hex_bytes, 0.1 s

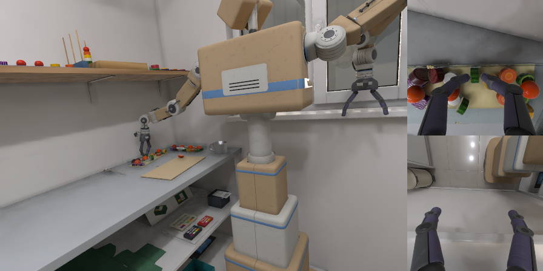R 686 154 944, 0 100 0, -82 0 58, 126, tips 0 -74 146, 0 74 147. L -436 342 1407, -16 98 6, 35 0 94, 19, tips 0 19 145, 0 -17 145. Base. Camera 381, -2 18 98, 99 12 0

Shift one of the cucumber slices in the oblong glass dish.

800800800800800800000800800800800800800800800800800800800DAE8007F280180080E801800800800
